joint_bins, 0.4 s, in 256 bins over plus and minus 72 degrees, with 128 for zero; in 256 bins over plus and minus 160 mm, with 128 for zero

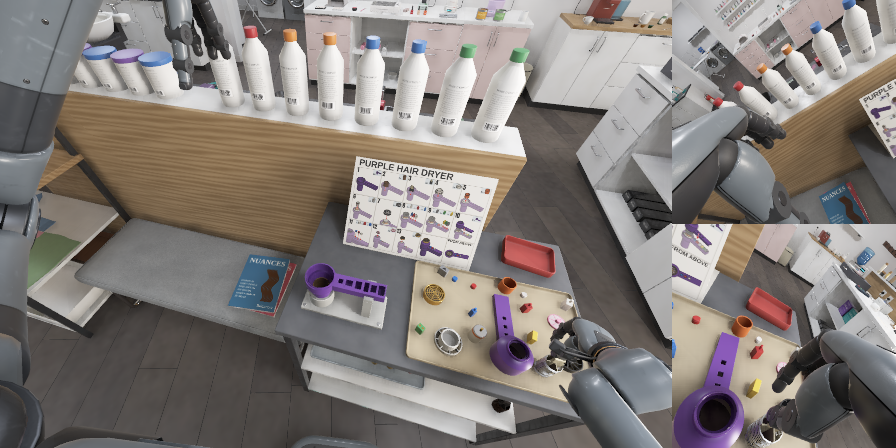R joints -35 43 -1 118 5 -48 58, 385 -461 982, 7 0 -100, 85 -52 6, 6, tips 17 31 124, 25 62 125, 6 44 75, -13 40 67. L joints 59 59 -12 113 64 -112 44, 561 251 1471, 0 0 -100, -100 0 0, 96, tips 17 13 122, 29 -106 123, 6 -107 125, -18 -107 121. Torso joints 872. Base. Camera 128 8 1625, 66 7 -75, 10 -99 0

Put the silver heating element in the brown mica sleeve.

130 124 129 116 126 135 130 15 128 128 128 128 128 128 128 128 128 128 128 128 128 128 128 128 128 128 128 255 128 128 128 128 128 128 128 128 128 128 128 128 128 128 128 128
